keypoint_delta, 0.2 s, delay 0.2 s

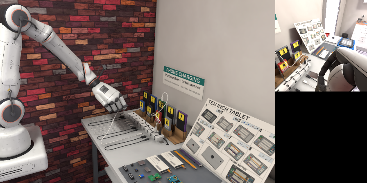R -76 483 1117, 40 85 33, 65 -1 -76, 0, tips 24 57 155, 26 76 157, 9 64 89, -15 61 80, -31 59 73. Base. Camera 662, 1 32 95, 100 -3 0

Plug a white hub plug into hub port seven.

R475399475524476523526473526t502512493i503488493m500500500r500500499l501500500
